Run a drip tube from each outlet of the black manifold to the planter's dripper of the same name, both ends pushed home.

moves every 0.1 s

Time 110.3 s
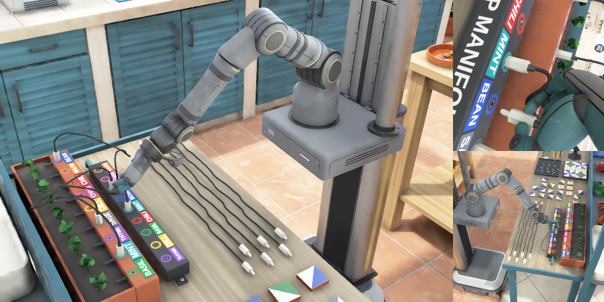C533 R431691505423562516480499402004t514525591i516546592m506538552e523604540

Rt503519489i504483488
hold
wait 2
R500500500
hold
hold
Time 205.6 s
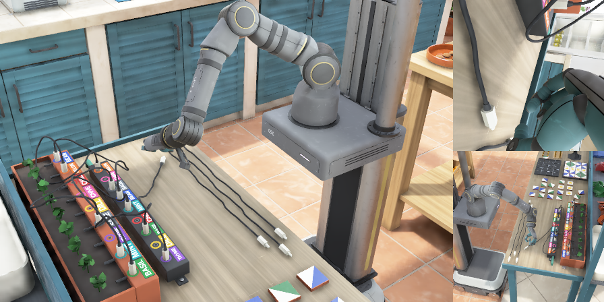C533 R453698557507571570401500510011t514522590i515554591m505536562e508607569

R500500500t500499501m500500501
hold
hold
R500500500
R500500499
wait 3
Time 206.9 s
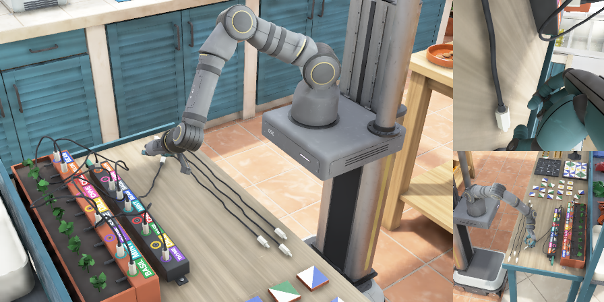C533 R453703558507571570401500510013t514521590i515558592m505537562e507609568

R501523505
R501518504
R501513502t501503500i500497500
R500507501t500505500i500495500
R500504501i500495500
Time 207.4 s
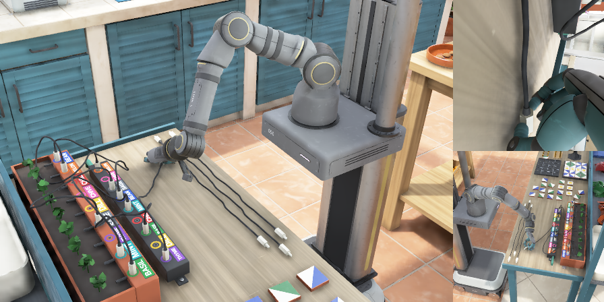C533 R454709559506571570400500509010t514523590i515556592m505536562e505613567

Ri500495500
Ri501495500
Rt501501500
Rt501502500i501495500
Rt501503500i501495500
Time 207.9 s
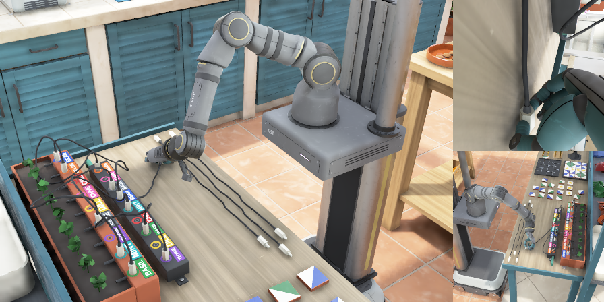C533 R453709560506571570400499509005t514527591i515551592m505536562e505613567

Rt500499500
R501500499t500501499i500497499
R501496496t501507496i501492495m500500498
R502488492499498499500t502514493i503487492m500500497
R501476487496495500500t502514493e509481507
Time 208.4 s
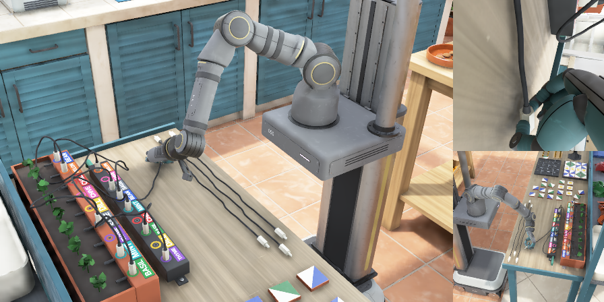C533 R454708558506571570400500509003t514527590i515549591m506537561e505613567

R500466483492491500500t501509496i501492496m500500497e515470513
R499458480488488500500t501506497i501495497m500500497e521463518
R497453479485486500500
R496450478483485499500m500500497
R495449479482485499500
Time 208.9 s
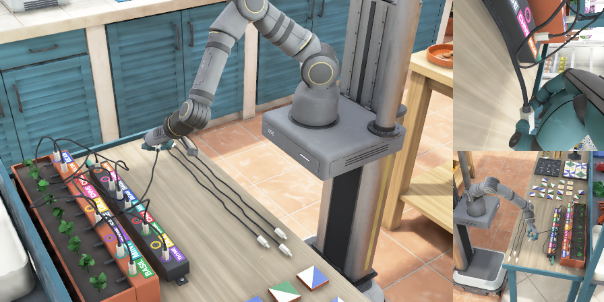C533 R453693550496581558400500493003t515527590i515549591m506537557e514599574

R495449479481485498500t500508497i501493497m500500497
R494450478481486497500
R494451477480487496500t500509496i501492496e530477519
R493454473480489495500t501508497i502493497m500501499
R492458469479490494500m500501499
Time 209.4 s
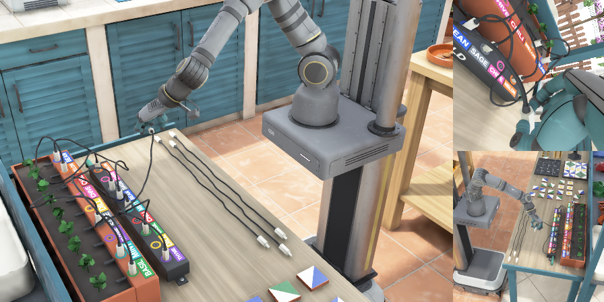C533 R450671539491595530404500473003t514528590i516549592m506537554e527587581

R491466462478491494500
R490475455477492493500t501509495i501491495
R489485451477494493500t501507496i500492496
R489492448477496492500t501509495i500491495
R490497447477498492500t501511494i501489494e471527502
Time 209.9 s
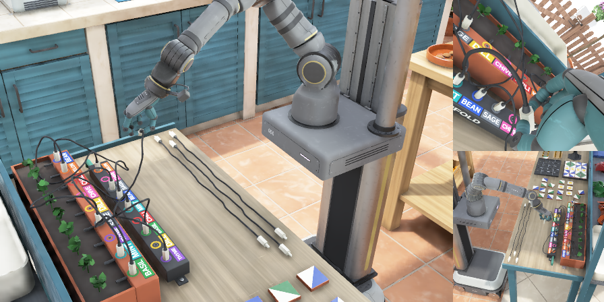C533 R447663519499600499407499464003t514527590i515549592m506538553e523590585

R491499447477500491500t502513493i503488493e471528498
R491500447477503492500t502514492i503487492e473527493
R490499447478505492500t502516491i503485491
R490500447478507493500i503485490
R491500447478508493500
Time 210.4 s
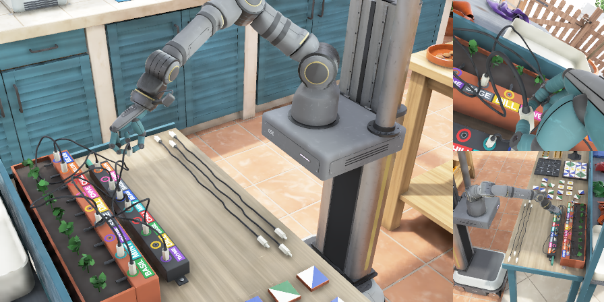C533 R443663497510594468405499469003t515528590i516549592m506538553e512601582

R491500447478510494500t502517490
R491500446479511495500
R491500446480512496500
R492500446480513496500
R492502447481515497500
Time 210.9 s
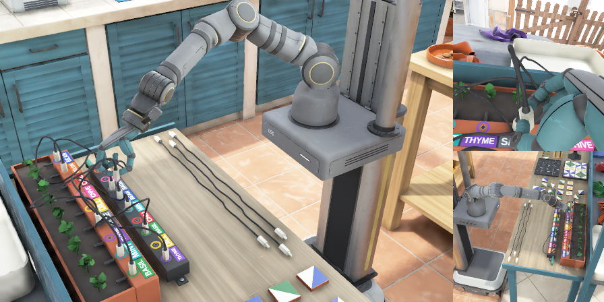C533 R439663474509581441401500485003t515528590i516549592m506538553e508607569

R491505448481516498500e505509451
R492510454483515499500
R494517465486513500500
R497521476489511501500e518503455
R498524484491510501500e511508468
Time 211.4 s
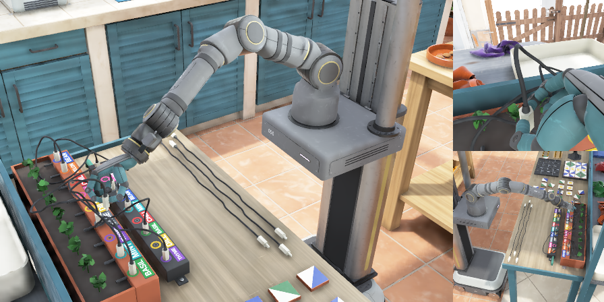C533 R437669458497567426400500504003t515528590i516549592m506538553e511610550

R499528489491509500500t502515491i502486491e495520489
R499533494490510500500t502511494i501490494m500500499e481532507
R499531497t501507496i500493496e478535514
R498523499494505501500
R499513500
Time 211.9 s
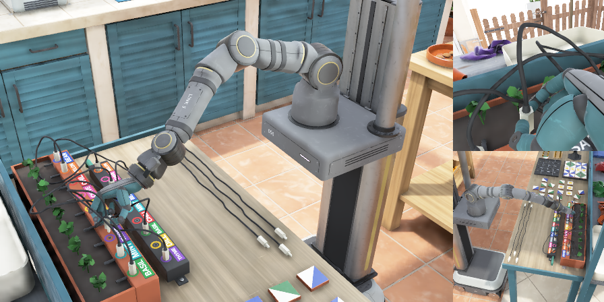C533 R436680455489560420401501514004t515527590i515549591m506538552e507620550

hold
hold
hold
hold
R499502501503500501500
R499504501507500501500
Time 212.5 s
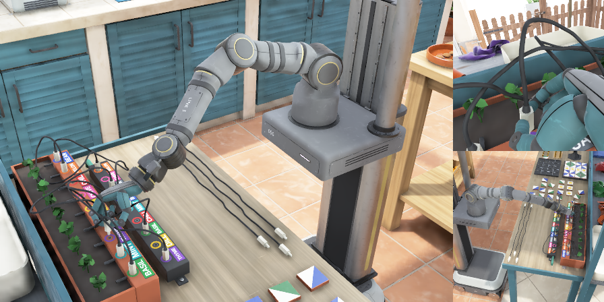C533 R436682455488560421401500514004t515527590i515549591m506538552e506622550

R499505500509500501500e505498490
R500505500510500501500e504500491
R500505501
R500506501505500500500
R500506501502500500500
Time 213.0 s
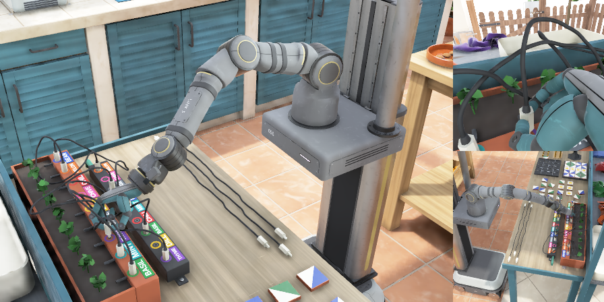C533 R436684456488568427401497514004t515527590i515549591m506538552e508622547

R500506500
R500507501
R501508501
R501510500t500509496i502491496
R501511500t500511495i502490495
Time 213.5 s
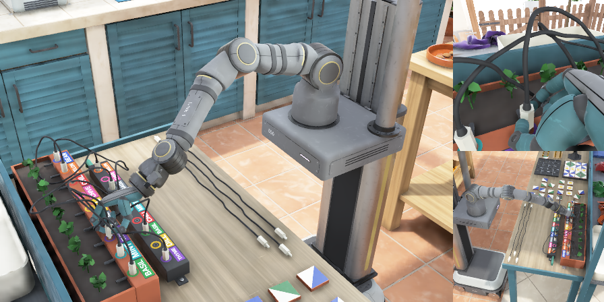C533 R436687456488568428401497514003t516527590i516549591m506538552e507624547

Rt500513495i502488494
R501505500t500514493i502487492
Rt501516492i502485491
Rt502517491i501484490
Rt502517491i502484489
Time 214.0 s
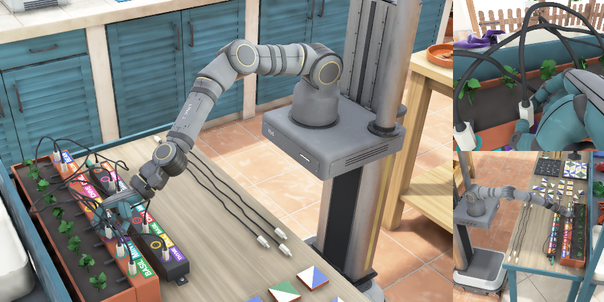C533 R436688456487568428401497514003t516528590i515549592m506538552e507625547

hold
Rt501518490
hold
Rt501516491i503485490m500500501
Rt500509496i501493495m500499505
Rt499500499i500502499
Rt499497500i499506499m500498507
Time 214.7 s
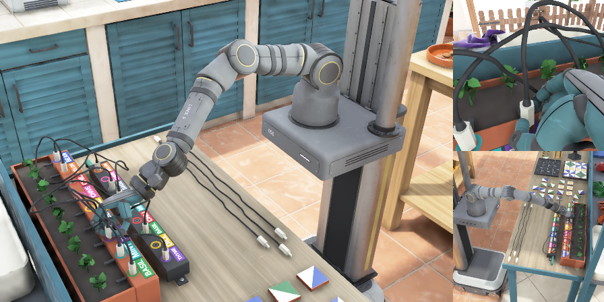C533 R436688456488568428401497514003t516528590i515550592m506537556e507625547

Rt498496500i499506500m500500506
Rt498496501i499505501m500500505
Rt499496501i500502501
hold
Ri500499499
R500499500
R500495500i500499500
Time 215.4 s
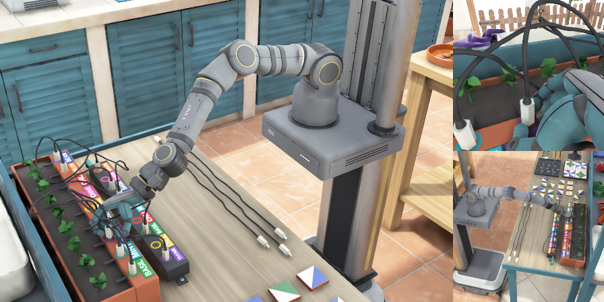C533 R436689456488568428401497514010t514523591i515555591m506536562e507625547

R499488501500501499500t500500499i500499500
R499483501499502498500t501505498i501495498m500500499
R499481501t501510496i501492496m500500497
R499483501499502498500t500501500i500501500m500501500
R499487501i499504502
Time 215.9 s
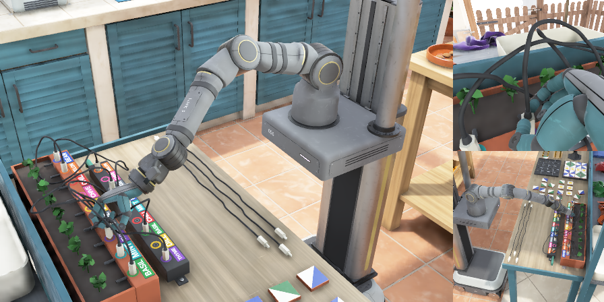C533 R436683456488568427401499516003t515527589i515550590m506536560e508622547

Rt500496502i499505502m500500502
Rt500498501i500502501
hold
hold
Rt500505500i500495500
R500500501
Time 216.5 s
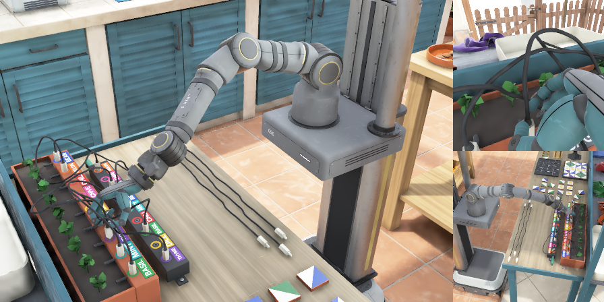C533 R436681456488568427401500517006t514526591i515553592m506536562e508621547

R500501501i500495500
Ri500496500
R500503501
R500504501t500501500i500498500
R500506500t500500499i500498499
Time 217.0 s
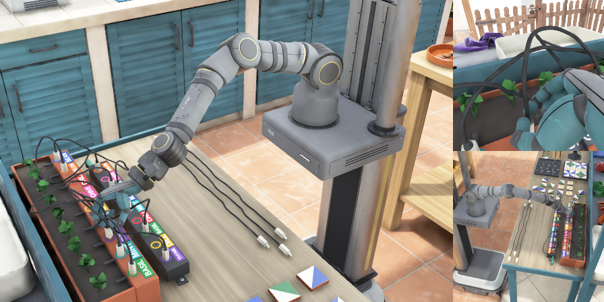C533 R436682456488567427401500517000t515530590i515548592m506536562e508621547

R499508500t501506497i502492496m500500498
R500510499t501512493i503487492m500500497
R500513498t501515492i503485491
R501515498m500500497
R502517498t500513493i502487493m500500497
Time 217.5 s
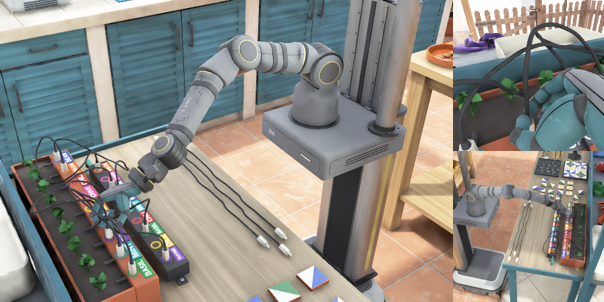C533 R436684456487567427401499517000t517531589i516546590m506536559e508622547

R502518498i502488494
R502516498t500512494m500500497
R501516499t499511495i501489495
Rm500500497
R501516499
hold
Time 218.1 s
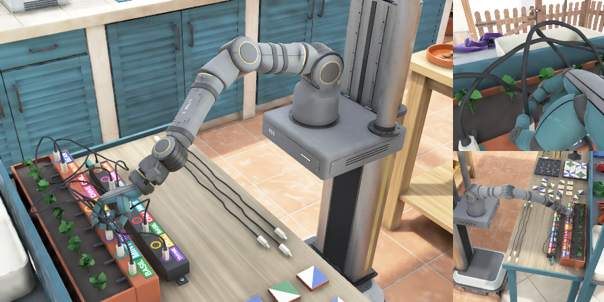C533 R436684456487567427401499517000t518531589i517546590m506536554e508623546

Rm500501499
hold
R501512499t498509496i500490496
R500504500t498502499i500498499m500500504
R500497504t496493501i498507501m500498506
R501490510t496490502i497512502m500499507
R502480520t497493502i497508502m499500505
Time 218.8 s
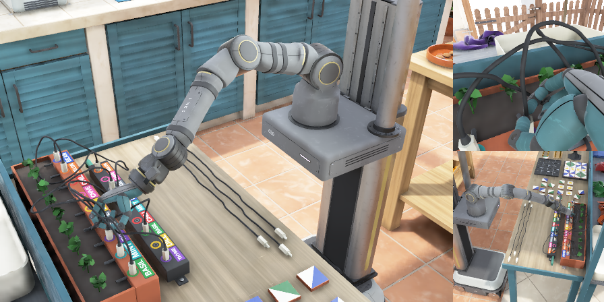C533 R436684456488568428401500517004t516526589i516551590m506536559e508621547

R504468528t498491501i497511501m499501504
R505459536503499500500t499489501i498511500
R506452542507498501500t498486502i497518501m500500501
R506455550512496502500t499485506i498521505
R507465558517494503500t499490505i499512505
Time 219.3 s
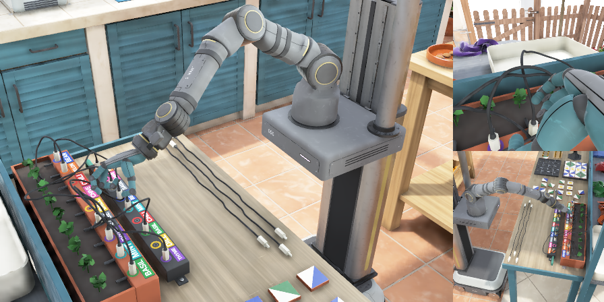C533 R438668470488572431401498515032t513510593i512573594m505537562e512604558

R507478565520493503500i501503503
R506489569523492504500i501497501
R506497571524492504500
R506502571525492504500
R506503571525492504500
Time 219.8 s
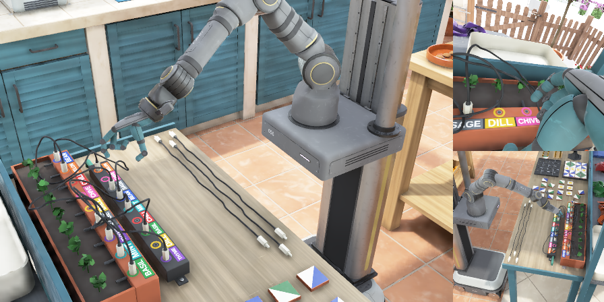C533 R441663498489588454401489503039t513504596i513575597m505536562e522591570

R506504570524492504500
R506504570524492504500
R506504570524492504500e521486520
R506504570525492504500
R506505570525492504500
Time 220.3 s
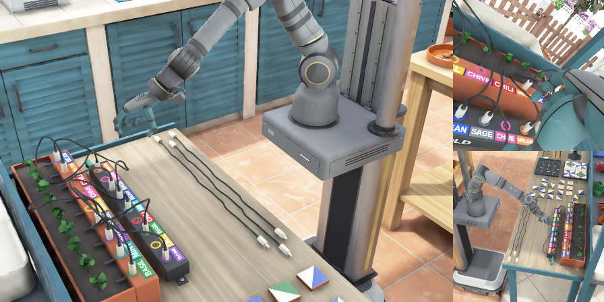C533 R443665527487598484402485488039t513504596i513575597m505536562e531584578

R506505569525492504500
R506505569524492504500
R506506570524492504500
R506508569524492504500
R506514567524493504500t500505495i500494494
